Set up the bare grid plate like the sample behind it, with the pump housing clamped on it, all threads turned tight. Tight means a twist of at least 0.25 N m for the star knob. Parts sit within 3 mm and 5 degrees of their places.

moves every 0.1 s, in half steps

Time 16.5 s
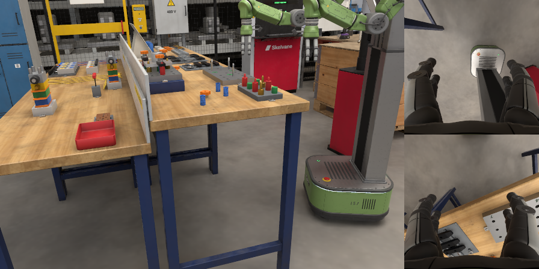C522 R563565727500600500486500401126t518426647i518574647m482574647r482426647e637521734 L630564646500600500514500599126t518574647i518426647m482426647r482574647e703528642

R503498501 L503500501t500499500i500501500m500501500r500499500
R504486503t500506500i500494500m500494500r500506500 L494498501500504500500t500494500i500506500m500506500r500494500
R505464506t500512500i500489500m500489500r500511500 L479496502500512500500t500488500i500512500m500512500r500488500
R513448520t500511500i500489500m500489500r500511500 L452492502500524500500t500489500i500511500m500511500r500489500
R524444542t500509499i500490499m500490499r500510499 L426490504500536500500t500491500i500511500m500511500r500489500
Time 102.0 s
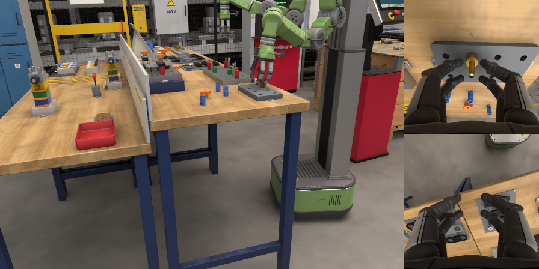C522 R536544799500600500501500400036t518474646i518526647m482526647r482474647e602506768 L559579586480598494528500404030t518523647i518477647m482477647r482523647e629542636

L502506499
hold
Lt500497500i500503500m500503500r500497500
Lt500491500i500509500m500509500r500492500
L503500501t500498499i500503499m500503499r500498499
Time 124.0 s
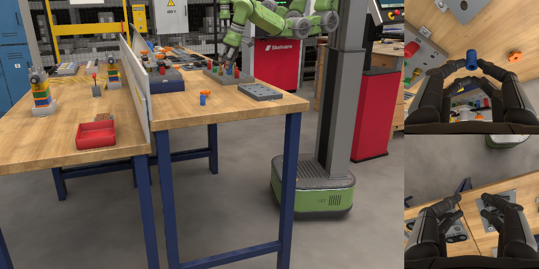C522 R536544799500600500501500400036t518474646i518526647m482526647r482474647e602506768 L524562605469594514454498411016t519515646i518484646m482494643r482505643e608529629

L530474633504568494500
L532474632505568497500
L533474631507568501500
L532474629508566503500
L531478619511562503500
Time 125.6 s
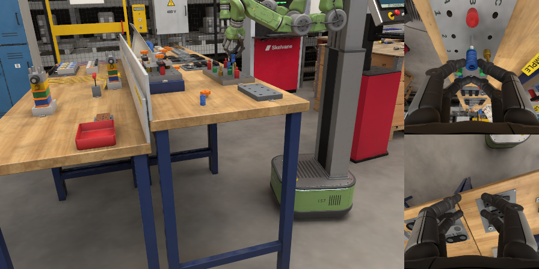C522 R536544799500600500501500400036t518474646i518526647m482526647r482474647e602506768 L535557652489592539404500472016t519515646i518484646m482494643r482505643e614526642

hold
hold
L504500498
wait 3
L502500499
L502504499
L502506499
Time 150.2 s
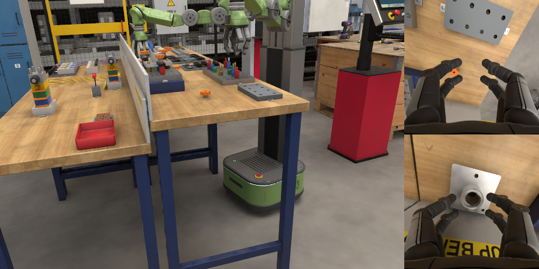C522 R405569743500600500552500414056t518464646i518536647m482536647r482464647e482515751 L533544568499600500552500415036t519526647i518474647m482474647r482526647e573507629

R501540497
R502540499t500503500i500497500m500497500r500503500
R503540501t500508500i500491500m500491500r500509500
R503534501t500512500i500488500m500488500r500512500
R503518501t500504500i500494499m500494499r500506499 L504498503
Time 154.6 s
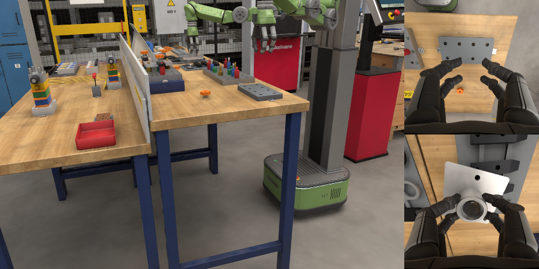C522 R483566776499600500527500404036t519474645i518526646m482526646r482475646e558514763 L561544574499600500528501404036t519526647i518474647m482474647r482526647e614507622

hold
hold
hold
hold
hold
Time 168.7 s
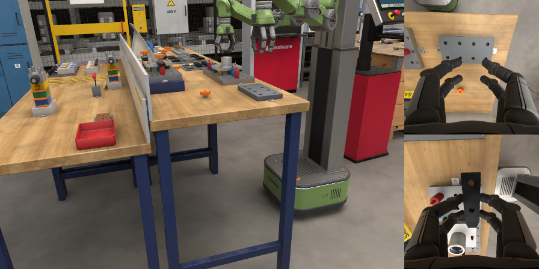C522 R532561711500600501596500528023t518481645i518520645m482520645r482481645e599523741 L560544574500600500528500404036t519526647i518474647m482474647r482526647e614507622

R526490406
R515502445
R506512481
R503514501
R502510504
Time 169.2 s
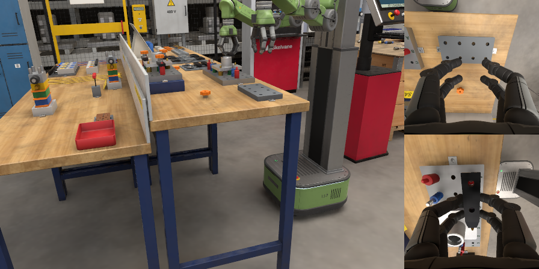C522 R534563701500600501596500528023t518481645i518520645m482520645r482481645e599524736 L560544574499600500528500404036t519526647i518474647m482474647r482526647e615507622

R502504504498500501500
R501502502
hold
hold
hold
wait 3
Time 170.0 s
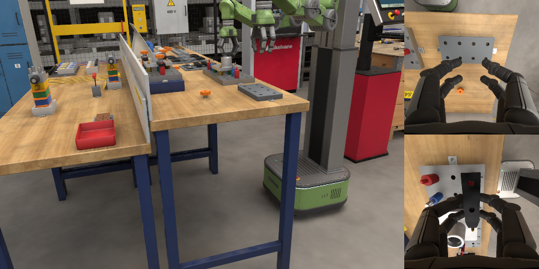C522 R534564701500600500596500528023t518481645i518520645m482520645r482481645e599525737 L560544574499600500528500404036t519526647i518474647m482474647r482526647e615507622

R503498505
hold
Re497512499
hold
hold
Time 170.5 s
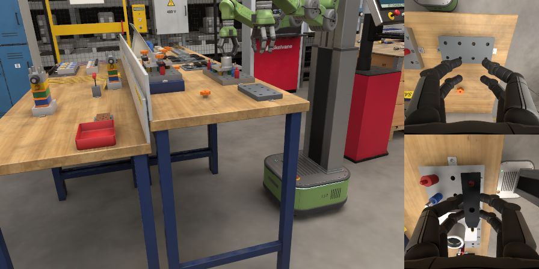C522 R534564701500600500596500528023t518481645i518520645m482520645r482481645e599526737 L560544574499600500528500404036t519526647i518474647m482474647r482526647e615507622

R503498501
R502500499
R502504499
R502506499
R503508501
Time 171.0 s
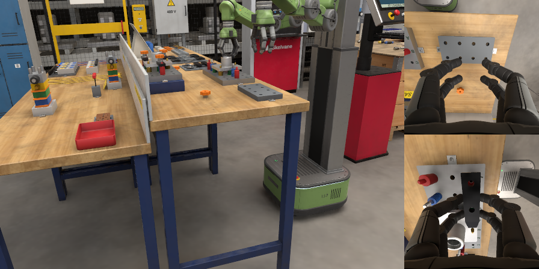C522 R534566701500600500596500528023t518481645i518520645m482520645r482481645e599527737 L560544574499600500528500404036t519526647i518474647m482474647r482526647e615507622

R501506502
R501508502
R501506502
R502506504
R502508504
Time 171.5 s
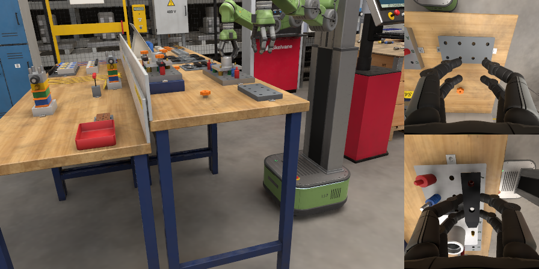C522 R534568701500600500596500528023t518481645i518520645m482520645r482481645e599529737 L560544574499600500528500404036t519526647i518474647m482474647r482526647e615507622

R504508503
R503506501
R501508502
R501508502
R502508504t500522490i500468484m500468484r500531484
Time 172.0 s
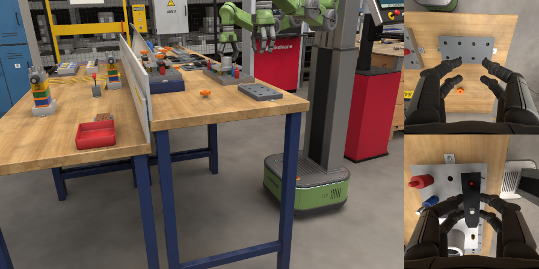C522 R534571700500600500596500528023t518481645i518520645m482520645r482481645e599531737 L560544574499600500528500404036t519526647i518474647m482474647r482526647e615507622

R502508504t500508497i500488496m500488496r500512496
R504508503t500499500i500500501m500500501r500500501
R503502501t500499500i500501500m500501500r500499500
Rt500499500i500501500m500501500r500499500
Rt500499499i500502499m500502499r500499499
Rt500497499i500503499m500503499r500497499
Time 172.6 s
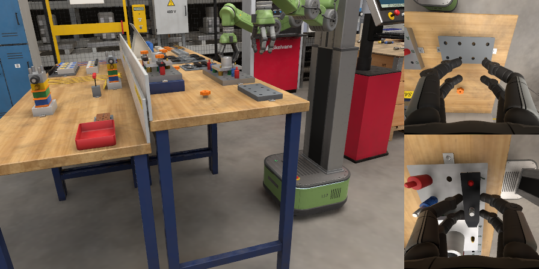C522 R534573701500600500596500528030t518477645i518523646m482523646r482478646e599532737 L560544574499600500528500404036t519526647i518474647m482474647r482526647e614507622

Ri500503500
Rt500498500m500502500r500497500
Rt500498501i500502501m500502501r500497501
R502500504i500502501m500502501
hold
Rt500499501
R501484502i500501500r500499500
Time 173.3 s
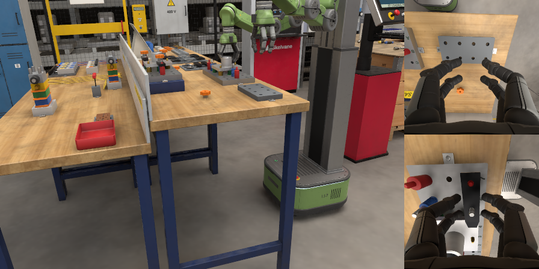C522 R534573701500600500596500528038t518473646i518527647m482527646r482473646e599533737 L560544574499600500528500404036t519526647i518474647m482474647r482526647e614507622

R501460502
R490450516
R473460543
R452480569
R436500591
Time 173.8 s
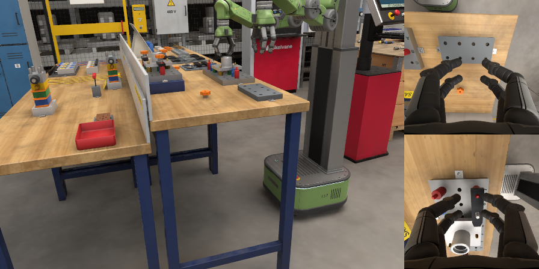C522 R527564711500600500596500528039t518473647i518527646m482527646r482473646e596526738 L560544574499600500528500404036t519526647i518474647m482474647r482526647e614507622

R428512602
R428516604
R428516604e447492529
R428516604e446488530
R428514604
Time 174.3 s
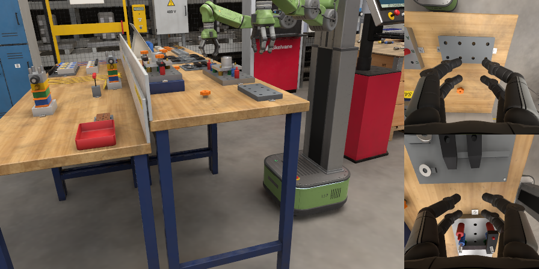C522 R507569738501600499596499528039t518473647i518527646m482527646r482473646e583524746 L560544574499600500528500404036t519526647i518474647m482474647r482526647e615507622

R428514604
R428516602
R431520598
R447522577
R474522540
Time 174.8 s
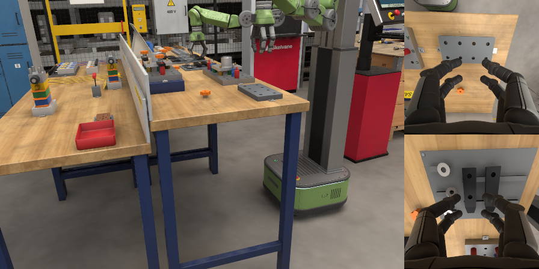C522 R490574762501600499596499528039t518473647i518527646m482527646r482473646e567520756 L559544574499600500528500404036t519526647i518474647m482474647r482526647e615507622

R493520513
R499514503
R500508500
R500504500
R501502502
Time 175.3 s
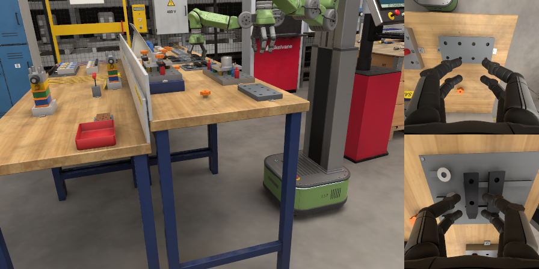C522 R489577762500600500596500528039t518473647i518527646m482527646r482473646e566521757 L560544574499600500528500404036t519526647i518474647m482474647r482526647e615507622

hold
R503500501
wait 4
R502498499
hold
hold
hold
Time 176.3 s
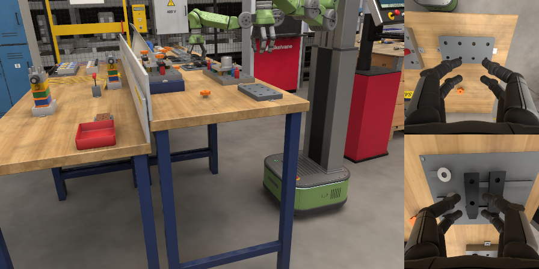C522 R489577762500600500596500528039t518473647i518527646m482527646r482473646e566522757 L560544574499600500528500404036t519526647i518474647m482474647r482526647e615507622

R504510491t500502500i500498500m500498500r500502500
R507524483502502499500t500508498i500488497m500489497r500511497
R508530485t500502500i500497500m500497500r500503500
R505528493500500500500t500508498i500488497m500488497r500512497
R504520498t500500501i500501502m500501502r500499502
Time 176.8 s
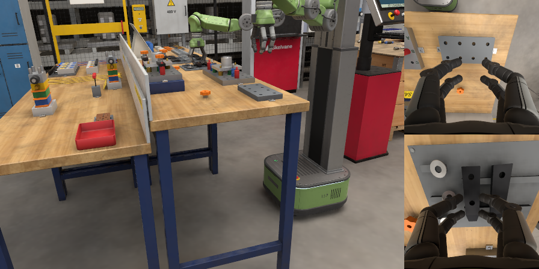C522 R490583759500600501596500527026t518478646i518520645m482520645r482480645e567525755 L560544574499600500528500404036t519526647i518474647m482474647r482526647e615507622

R503510501t500503501i500503502m500503502
Rt500503499i500494499m500494499r500506499
Rt500505498i500491497m500491497r500509497
Rt500507498i500487496m500487496r500512496
Rt500507498i500486496m500487496r500512496
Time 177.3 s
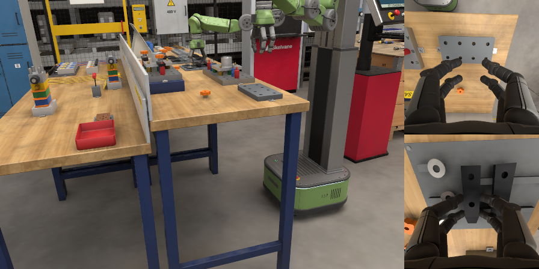C522 R489584759500600500596500527026t518479646i518521646m482521646r482479646e567525755 L559544574500600500528500404036t519526647i518474647m482474647r482526647e615507622

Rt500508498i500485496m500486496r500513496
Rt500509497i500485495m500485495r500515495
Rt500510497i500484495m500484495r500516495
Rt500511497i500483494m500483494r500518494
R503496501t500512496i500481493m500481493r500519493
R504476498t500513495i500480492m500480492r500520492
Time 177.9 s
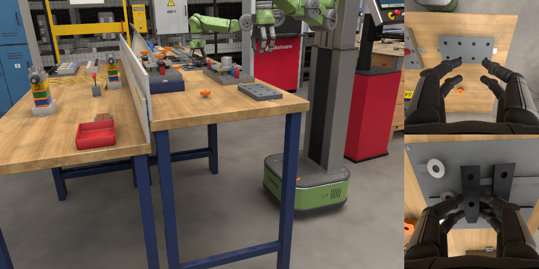C522 R490584759501600500596499527025t518479646i518520646m482520646r482480646e567525755 L560544574500600500528500404036t519526647i518474647m482474647r482526647e615507622

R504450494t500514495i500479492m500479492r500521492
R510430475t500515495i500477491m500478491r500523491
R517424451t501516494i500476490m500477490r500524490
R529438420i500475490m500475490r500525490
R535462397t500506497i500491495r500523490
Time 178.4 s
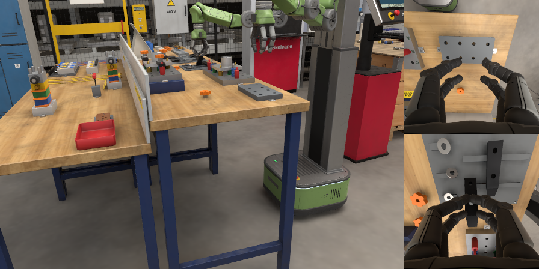C522 R494568747500600501596500527000t519491642i518503640m482517645r482483645e569520751 L560544574500600500528500404036t519526647i518474647m482474647r482526647e615507622

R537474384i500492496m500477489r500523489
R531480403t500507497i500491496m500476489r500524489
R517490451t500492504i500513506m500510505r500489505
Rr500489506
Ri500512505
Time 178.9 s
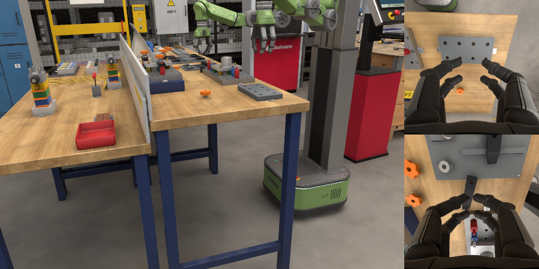C522 R499565730500600501596500527012t518485646i518513645m482514645r482486646e573520743 L560544574499600500528500404036t519526647i518474647m482474647r482526647e615507622

R502500504500500500500t500498501m500504502
Rt500498501i500504501m500503501r500497501
R501508497500504500500t500493500i500508500m500508500r500492500
R499524494503512501500t500489500i500512500m500512500r500488500
R494544488503520501500
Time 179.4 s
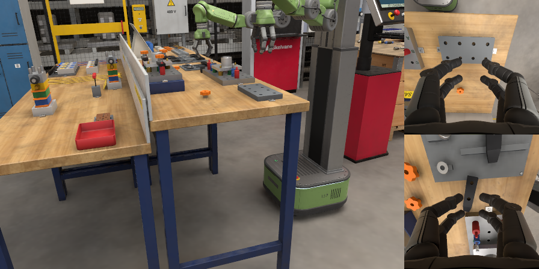C522 R498569729500600502598500521033t518475646i518524646m482524647r482476647e573521742 L560544574499600500528500404036t519526647i518474647m482474647r482526647e615507622

R492560484503526501500t500495500
R494552488503524501500
R498534492504516503500
R500518496501510502500
R502510499501506502500
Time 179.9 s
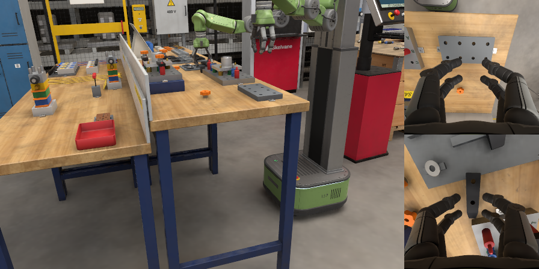C522 R496579726500600504600500505040t518472646i518528646m482528647r482472647e572527740 L560544574499600500528500404036t519526647i518474647m482474647r482526647e615507622

R503504501
R502502499
hold
R501500502
R501500502500502500500
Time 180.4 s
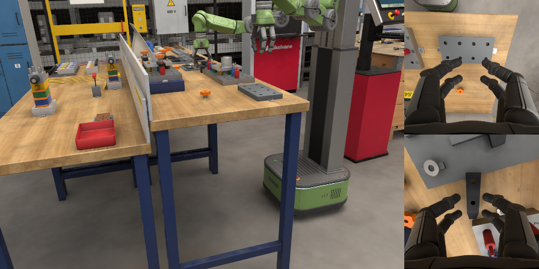C522 R496580726500600505600500505040t518472646i518528646m482528647r482472647e572528740 L560544574499600500528500404036t519526647i518474647m482474647r482526647e615507622

hold
hold
R506512504498502501500
R508526503498504501500
R508534503500504500500
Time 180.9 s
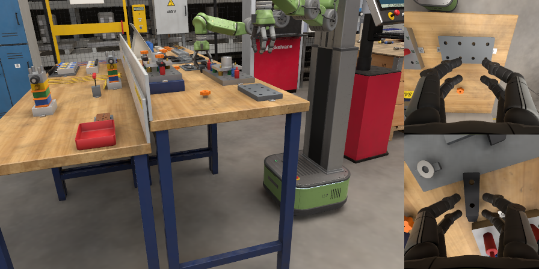C522 R497584726500600504600500502040t518472646i518528646m482528647r482472647e572530740 L560544574499600500528500404036t519526647i518474647m482474647r482526647e615507622

R504532503t500502500i500498500m500497500r500503500
R503522501t500508500i500492500m500492500r500509500
Rt500511500i500488500m500488500r500512500
Rt500503499i500494499m500494499r500506499
Rt500513495i500481493m500480492r500520492
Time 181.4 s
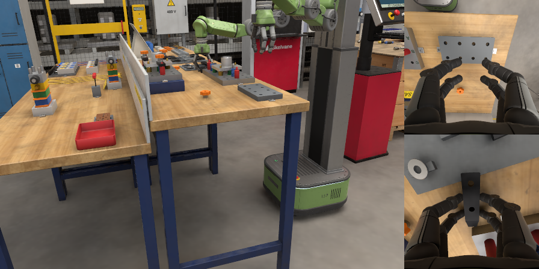C522 R497587726500600504600500502027t518478646i518521647m482521647r482479647e573532740 L560544574499600500528500404036t519526647i518474647m482474647r482526647e615507622

Rt500525488i500466482m500465482r500535481
Rt500531484i500459475m500458475r500542474
Rr500541475
Rt500529485
Rr500540476
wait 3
R502500504
hold
hold
R502476504
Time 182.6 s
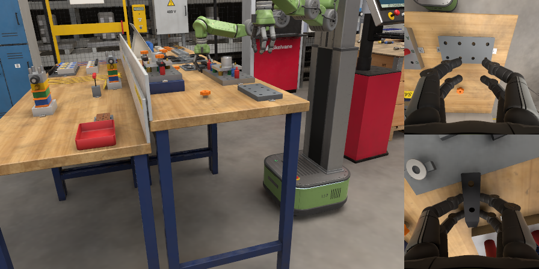C522 R497587726500600505600500502023t518481645i518520645m482520645r482481645e573532740 L560544574499600500528500404036t519526647i518474647m482474647r482526647e615507622

R501450502
R501422497
R507408487500496500500
R517410462497490499500
R528424436497486499500
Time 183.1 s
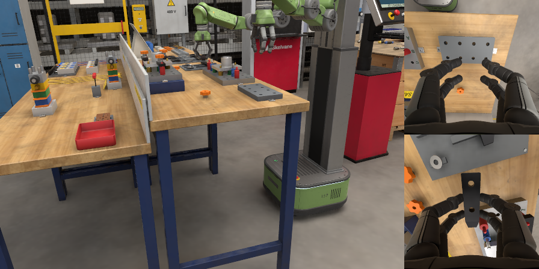C522 R499568721500600503600500506023t518481645i518520645m482520645r482481645e573524739 L560544574500600500528500404036t519526647i518474647m482474647r482526647e615507622

R539446408497480499500
R544464392496474497500
R545478394495474498500
R539486408495478498500
R525500447497486499500
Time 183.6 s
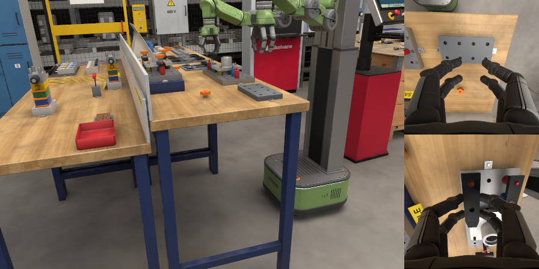C522 R510561695500600500596500527023t518481645i518520645m482520645r482481645e576519729 L560544574499600500528500404036t519526647i518474647m482474647r482526647e615507622

R511512481
R504514500
R502508504
R502504504
hold
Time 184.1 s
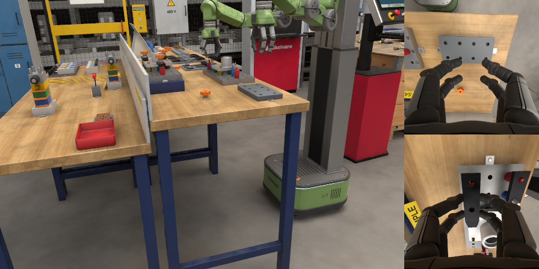C522 R510564694500600500596500528023t518481645i518520645m482520645r482481645e577521727 L560544574500600500528500404036t519526647i518474647m482474647r482526647e615507622

hold
hold
hold
hold
R503500501
R503504501
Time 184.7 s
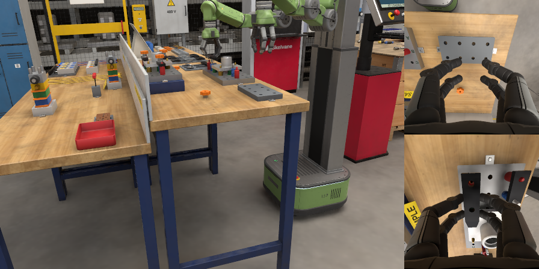C522 R510565694500600500596500528023t518481645i518520645m482520645r482481645e577522727 L560544574499600500528500404036t519526647i518474647m482474647r482526647e615507622

R503506501
R504508503
R504508503499500503500
R504508503
R503506501
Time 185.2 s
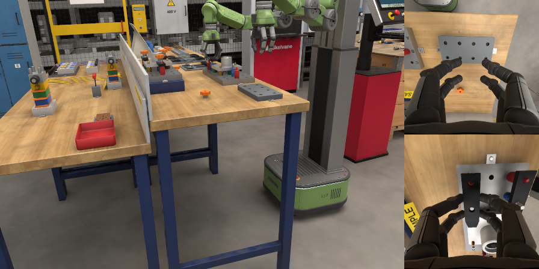C522 R510568694499600500596501528023t518481645i518520645m482520645r482481645e578524728 L560544574499600500528500404036t519526647i518474647m482474647r482526647e615507622

R501506502
R501506502
R502506504
R502508504
R502508504
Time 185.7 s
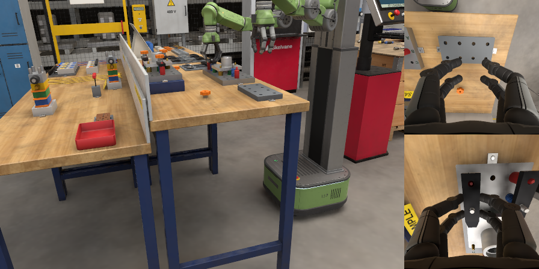C522 R510571694499600500596501528023t518481645i518520645m482520645r482481645e578526728 L560544574499600500528500404036t519526647i518474647m482474647r482526647e615507622

R504510503t500515494i500477491m500477491r500522491
R504508503t500499500i500499500m500499500r500501500
R501506502i500501500m500501500r500499500
R501502502t500499500i500501500m500501500r500499500
Rt500499500i500501500m500501500r500499500
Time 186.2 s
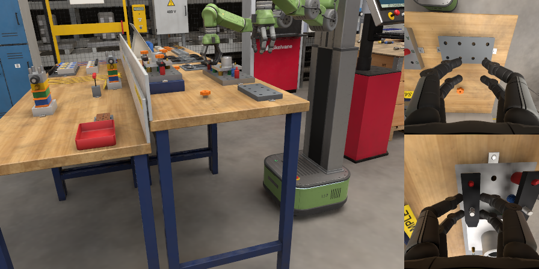C522 R510572694499600500596501528028t518478646i518522646m482522646r482478646e578527728 L560544574499600500528500404036t519526647i518474647m482474647r482526647e615507622

Rt500498500i500502500m500502500r500498500
Rt500497500i500503500m500503500r500497500
hold
Rt500498500i500502500m500502500r500497500
Rt500498500i500502500m500502500
Rr500498500
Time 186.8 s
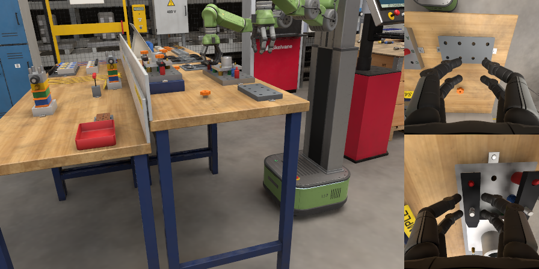C522 R510573694499600500596501528036t518474646i518526646m482526646r482474646e578527728 L560544574499600500528500404036t519526647i518474647m482474647r482526647e615507622

R502484504
R502460504i500501500
R501450511500510500500t500500501
R499458525500528500500
R497476542499548498500
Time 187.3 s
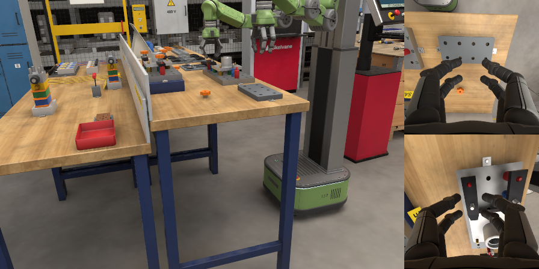C522 R510563697499600500599501514038t518473647i518527646m482527646r482473646e578523729 L560544574499600500528500404036t519526647i518474647m482474647r482526647e615507622

R495494556499566498500
R495506565499574498500e499508525
R493510566500576500500e502508526
R495510565500578500500e501510524
R495512565500578500500e500510527
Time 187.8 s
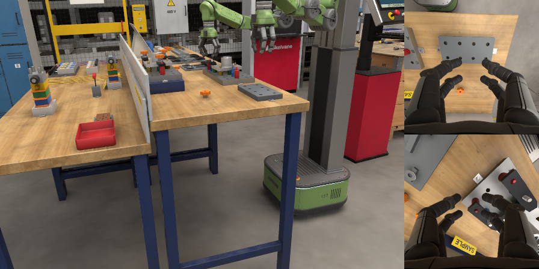C522 R508565714500600500585500447038t518473647i518527646m482527646r482473646e579525736 L560544574499600500528500404036t519526647i518474647m482474647r482526647e615507622

R494510564500576500500e498510523
R494510564500576500500e497508524
R494510564502576499500e497506524
R494508564500576500500e498508521
R495510565500576500500
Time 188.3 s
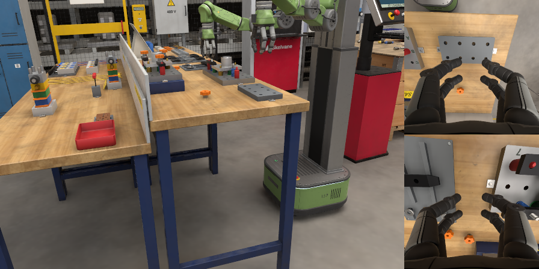C522 R506568730500600500530500405038t518473647i518527646m482527646r482473646e579528743 L560544574499600500528500404036t519526647i518474647m482474647r482526647e615507622

R495510565500578500500e495510525
R494510564500578500500
R496510563500576500500
R496510563500576500500
R494510564500576500500e489508523
